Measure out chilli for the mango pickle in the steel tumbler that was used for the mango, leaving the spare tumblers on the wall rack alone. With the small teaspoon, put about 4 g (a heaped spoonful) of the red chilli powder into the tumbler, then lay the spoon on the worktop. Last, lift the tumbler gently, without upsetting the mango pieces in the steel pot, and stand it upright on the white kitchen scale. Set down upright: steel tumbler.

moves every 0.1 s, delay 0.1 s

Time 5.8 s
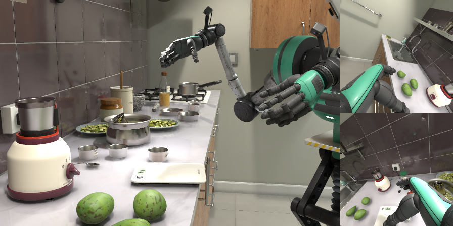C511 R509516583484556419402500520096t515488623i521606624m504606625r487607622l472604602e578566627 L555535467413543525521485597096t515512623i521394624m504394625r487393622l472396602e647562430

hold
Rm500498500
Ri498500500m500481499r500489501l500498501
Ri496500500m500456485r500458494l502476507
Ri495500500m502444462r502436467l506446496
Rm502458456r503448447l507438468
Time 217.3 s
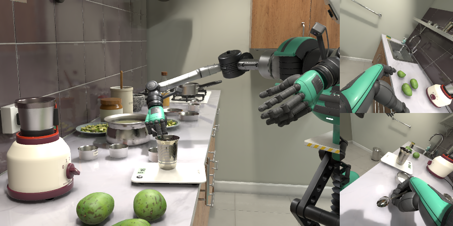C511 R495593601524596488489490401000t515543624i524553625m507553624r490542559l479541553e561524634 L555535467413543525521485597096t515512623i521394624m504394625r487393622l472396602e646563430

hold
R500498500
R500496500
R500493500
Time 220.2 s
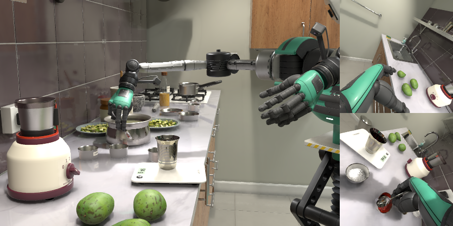C511 R455577583484599505486503401000t515544623i523553625m506553624r490542558l479541552e543524616 L555535467413543525521485597096t515512623i521394624m504394625r487393622l472396602e646563430

R489509496501500502500e492500488
R494512498e495500492
R497513499t501504499
R499514500t500501500i500499500m500499500r500500501l500499501
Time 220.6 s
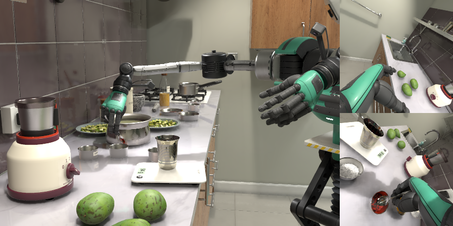C511 R451580582482598506486503401000t515545623i523553625m506553624r490543556l478542551e541524612 L555535467414543525521485597096t515512623i521394624m504394625r487393622l472396602e646563430

R500514501r500499502l501499502
R500511500r500499503l501499503
R500508499
Rr500499502
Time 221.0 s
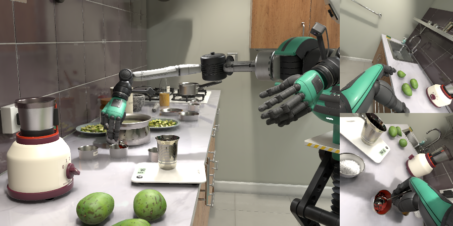C511 R450585582482598506486503401000t515544624i524553625m506553625r490542558l479541553e541526611 L555535467414543525521485597096t515512623i521394624m504394625r487393622l472396602e646563430

R501501500
hold
Rl500500501
hold
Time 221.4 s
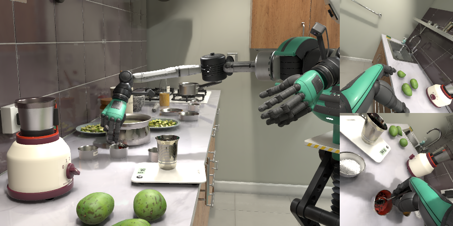C511 R450586582482598506486503401000t515544624i524553625m506553625r490541560l479541554e541526611 L555535467413543525521485597096t515512623i521394624m504394625r487393622l472396602e646563430

hold
Rt500503499
Ri499498499
Rl500500499
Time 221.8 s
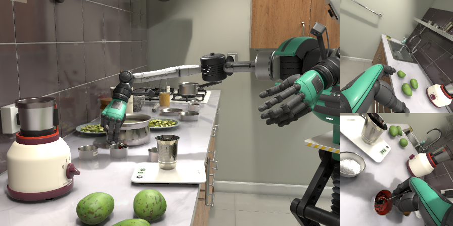C511 R450586582482598506486503401000t515544624i524553625m506553625r490541560l478541555e541526611 L555535467413543525521485597096t515512623i521394624m504394625r487393622l472396602e646563430

hold
Rt501503499m500498499r500501499
hold
hold
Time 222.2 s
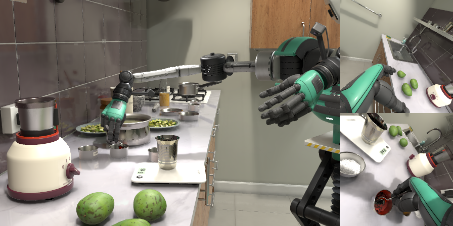C511 R450586582482598506486503401000t515544623i523552625m506553625r490541560l478541554e541526611 L555535467413543525521485597096t515512623i521394624m504394625r487393622l472396602e646563430

Rr500500499
Rl501500499
hold
Rt500502500m500499500
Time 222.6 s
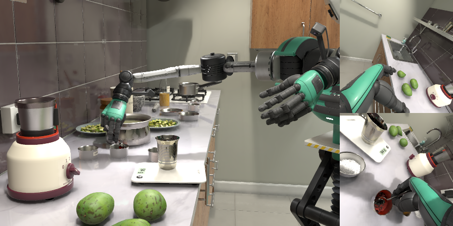C511 R450586582482598506486503401000t515544623i523552625m506553625r490542559l478541554e541526611 L555535467413543525521485597096t515512623i521394624m504394625r487393622l472396602e646563430

Rr500500501l500500501
hold
Rt500502499i500499500
Rr500500501
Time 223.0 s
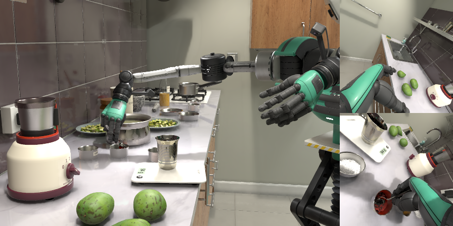C511 R450586582482598506486503401000t515544624i523552625m506553625r490542559l479541554e541526611 L555535467413543525521485597096t515512623i521394624m504394625r487393622l472396602e646563430

hold
hold
hold
Rt500503499m500498499
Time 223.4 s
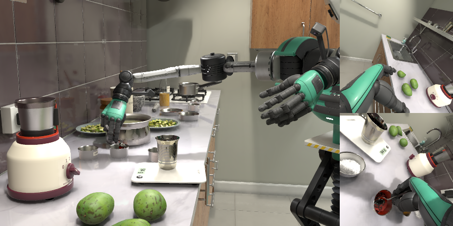C511 R450586582482598506486503401000t515544624i523552625m506553625r490542560l478541554e541526611 L555535467413543525521485597096t515512623i521394624m504394625r487393622l472396602e646563430

Rr500500499
Rt500502499m500499499
Rr499500500
hold
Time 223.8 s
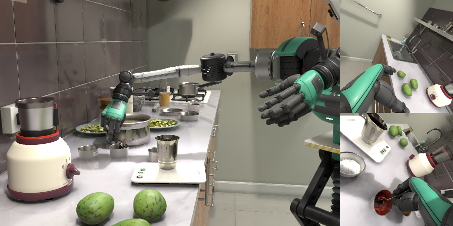C511 R450586582482598506486503401000t515544624i523552625m506553625r490541560l478541554e541526611 L555535467413543525521485597096t515512623i521394624m504394625r487393622l472396602e646563430

Rr500500501
hold
hold
hold
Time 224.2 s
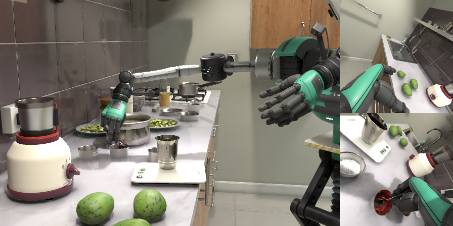C511 R450586582482598506486503401000t515544623i523552625m506553625r490541560l478541554e541526611 L555535467413543525521485597096t515512623i521394624m504394625r487393622l472396602e646563430

hold
hold
hold
hold
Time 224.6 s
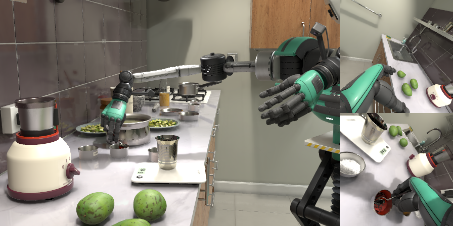C511 R450586582482598506486503401000t515544623i523552625m506553625r490541560l478541554e541526611 L555535467413543525521485597096t515512623i521394624m504394625r487393622l472396602e646563430

hold
hold
hold
hold
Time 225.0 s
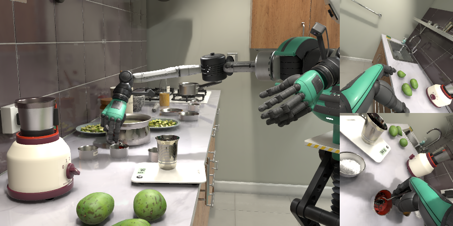C511 R450586582482598506486503401000t515544623i523552625m506553625r490541560l478541554e541526611 L555535467413543525521485597096t515512623i521394624m504394625r487393622l472396602e646563430

hold
hold
hold
hold
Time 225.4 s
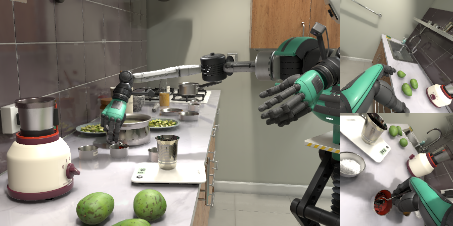C511 R450586582482598506486503401000t515544623i523552625m506553625r490541560l478541554e541526611 L555535467413543525521485597096t515512623i521394624m504394625r487393622l472396602e646563430

hold
hold
hold
hold
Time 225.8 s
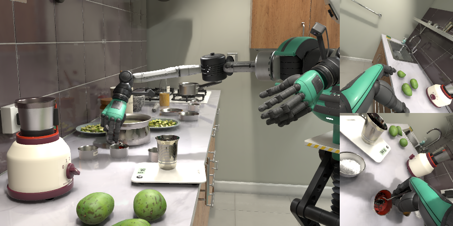C511 R450586582482598506486503401000t515544623i523552625m506553625r490541560l478541554e541526611 L555535467413543525521485597096t515512623i521394624m504394625r487393622l472396602e646563430

hold
hold
hold
hold
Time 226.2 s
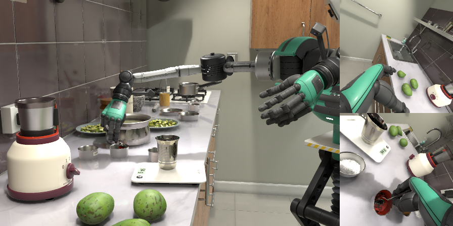C511 R450586582482598506486503401000t515544623i523552625m506553625r490541560l478541554e541526611 L555535467413543525521485597096t515512623i521394624m504394625r487393622l472396602e646563430

hold
hold
hold
hold
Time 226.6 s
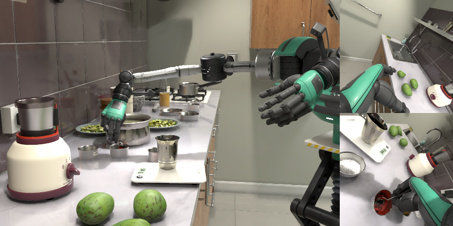C511 R450586582482598506486503401000t515544623i523552625m506553625r490541560l478541554e541526611 L555535467413543525521485597096t515512623i521394624m504394625r487393622l472396602e646563430

hold
hold
hold
hold
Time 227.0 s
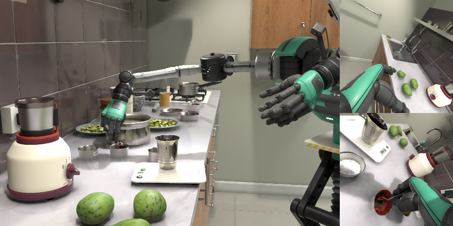C511 R450586582482598506486503401000t515544623i523552625m506553625r490541560l478541554e541526611 L555535467413543525521485597096t515512623i521394624m504394625r487393622l472396602e646563430

hold
hold
hold
hold
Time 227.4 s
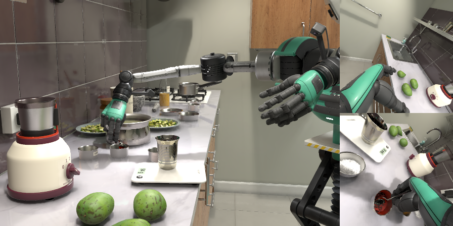C511 R450586582482598506486503401000t515544623i523552625m506553625r490541560l478541554e541526611 L555535467413543525521485597096t515512623i521394624m504394625r487393622l472396602e646563430

hold
hold
hold
hold
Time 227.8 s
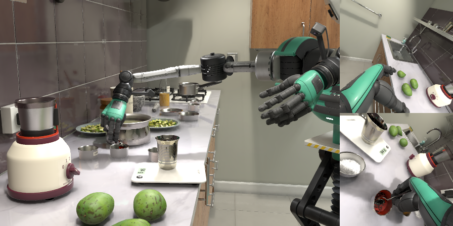C511 R450586582482598506486503401000t515544623i523552625m506553625r490541560l478541554e541526611 L555535467413543525521485597096t515512623i521394624m504394625r487393622l472396602e646563430

hold
hold
hold
hold
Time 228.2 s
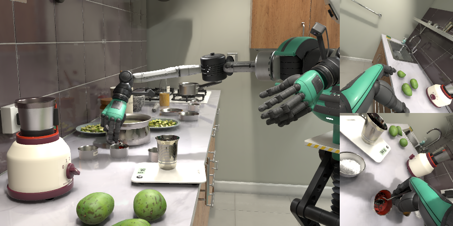C511 R450586582482598506486503401000t515544623i523552625m506553625r490541560l478541554e541526611 L555535467413543525521485597096t515512623i521394624m504394625r487393622l472396602e646563430

hold
hold
hold
hold
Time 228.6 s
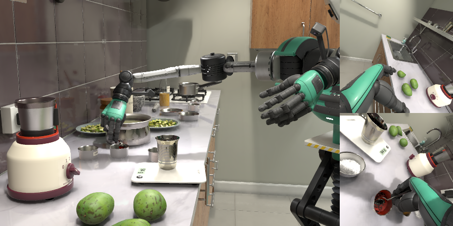C511 R450586582482598506486503401000t515544623i523552625m506553625r490541560l478541554e541526611 L555535467413543525521485597096t515512623i521394624m504394625r487393622l472396602e646563430

hold
hold
hold
hold
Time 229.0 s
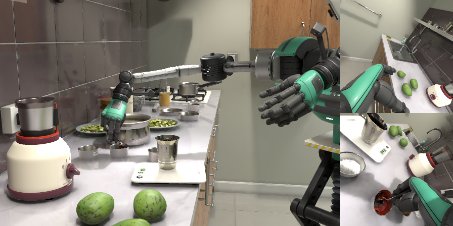C511 R450586582482598506486503401000t515544623i523552625m506553625r490541560l478541554e541526611 L555535467413543525521485597096t515512623i521394624m504394625r487393622l472396602e646563430

R499501499503500501500
R498502497506501502500
R497503495509501503500
R497503495510501504500t500502500
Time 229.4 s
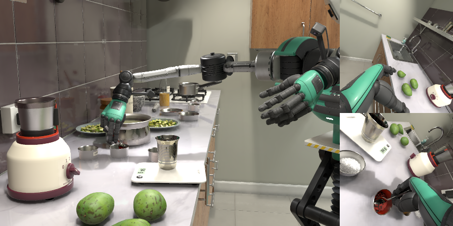C511 R450587581481598509486507401000t515544623i523552625m506553625r490541560l478541554e541526612 L555535467413543525521485597096t515512623i521394624m504394625r487393622l472396602e646563430

R498504495510501504500
R498503496508501503500
hold
hold
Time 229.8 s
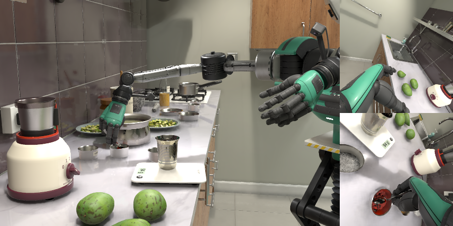C511 R449589580476595522484519403000t515544624i523552625m506553625r490541560l478541554e541525612 L555535467413543525521485597096t515512623i521394624m504394625r487393622l472396602e646563430

hold
hold
hold
hold
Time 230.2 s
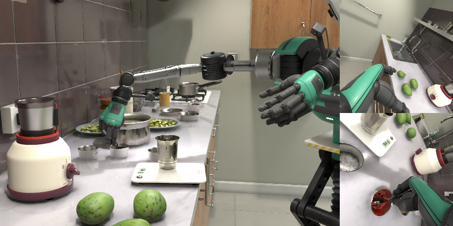C511 R449589580476594523484520403000t515545624i523552625m506553625r490541560l478541554e541525612 L555535467413543525521485597096t515512623i521394624m504394625r487393622l472396602e646563430

Rm500499500
Rt500501500i500499500
Rt500499500i500501500m500501500
Rt500498500i500502500
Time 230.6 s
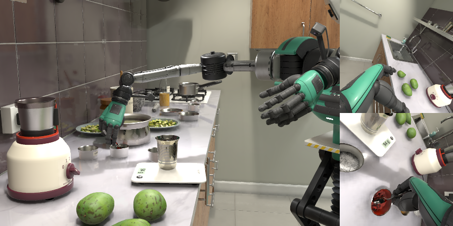C511 R449589580476594523484520403000t515544624i523552625m506554625r490541560l478541554e541525612 L555535467413543525521485597096t515512623i521394624m504394625r487393622l472396602e646563430

Rt500498500i500502500m500503500
Rt500494500i500504500m500505500r500500501l500500501
Rt500488500i500509500m500510500r500499503l500500502
Rt500483500i500514500m500515500r500498503l500500503
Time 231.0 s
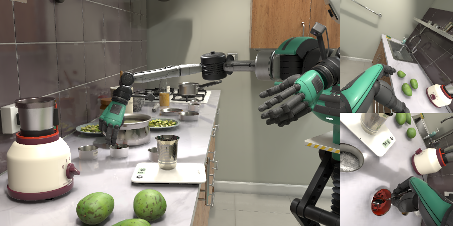C511 R449589580476594523484520403000t515542624i523555625m506556625r490541560l478541554e541525612 L555535467413543525521485597096t515512623i521394624m504394625r487393622l472396602e646563430

Rt500481500i500518500m500517500r500499503l500500502
Rt500484500i500515500m500515500r500500502l500500502
Rr500500502
Rr500500502
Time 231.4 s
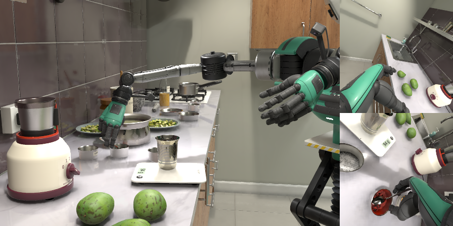C511 R449589580476594523484520403037t515522624i523573625m506575625r490540564l478540557e541525612 L555535467413543525521485597096t515512623i521394624m504394625r487393622l472396602e646563430

Rl501499502
hold
Rl500499501
Rl500499500
